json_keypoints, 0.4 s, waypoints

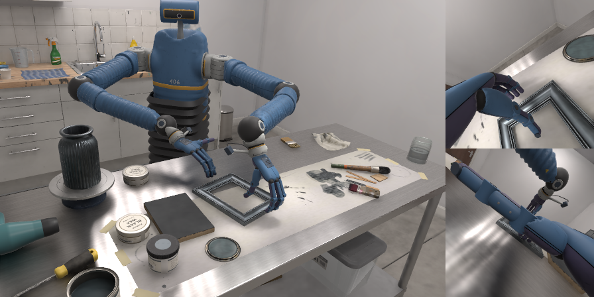R 760 336 8, 13 40 -91, 52 75 40, 80, tips 143 16 43, 23 111 142, 6 111 142, -11 112 137. L 946 574 40, 5 -12 -99, -53 -85 7, 80, tips 15 6 142, 23 -89 142, 6 -89 142, -10 -90 138. Camera 1889 616 647, -90 -16 -42, -20 98 6
{"right": {"points": [744.9, 287.8, 116.6, 733.8, 298.5, -12.5, 786.3, 373.5, 28.0], "thumb": [142.9, 15.8, 42.9], "index": [23.0, 110.7, 142.2], "middle": [6.0, 111.0, 142.1], "ring": [-10.5, 111.5, 137.5]}, "left": {"points": [939.1, 587.5, 159.4, 919.3, 531.1, 43.9, 971.9, 616.1, 36.8], "thumb": [14.6, 6.5, 141.9], "index": [22.9, -88.8, 142.4], "middle": [6.0, -88.8, 141.8], "ring": [-10.2, -90.3, 137.6]}}

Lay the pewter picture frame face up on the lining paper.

{"right": {"points": [745.9, 287.3, 108.0, 734.8, 297.9, -21.2, 787.5, 373.0, 19.4], "thumb": [142.9, 15.8, 42.8], "index": [23.1, 110.7, 142.2]}, "left": {"points": [941.2, 586.4, 149.2, 921.6, 530.1, 33.7, 974.1, 614.8, 26.7], "thumb": [14.6, 5.9, 142.2], "index": [22.8, -88.7, 142.9], "middle": [6.0, -89.1, 141.2], "ring": [-10.2, -90.1, 137.6]}}
